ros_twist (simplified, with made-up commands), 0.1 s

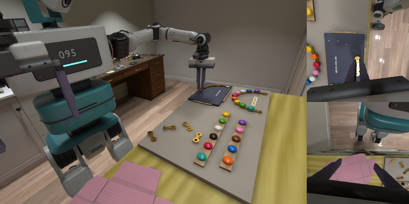R 305 -139 1053, 0 0 -100, 0 100 0, 128. L 269 592 878, 0 0 -100, -95 -31 0, 10. Base. Camera 666 -126 1221, -67 58 -47, 69 71 -10

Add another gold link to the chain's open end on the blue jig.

right_twist: {linear: {x: 0.000, y: 0.000, z: 0.000}, angular: {x: 0.00, y: 0.00, z: 0.00}}
right_gripper: {position: 0.128}
left_twist: {linear: {x: -0.002, y: 0.002, z: -0.013}, angular: {x: 0.00, y: 0.00, z: 0.00}}
left_gripper: {position: 0.000}
cmd_vel: {linear: {x: 0.000, y: 0.000}, angular: {z: 0.00}}
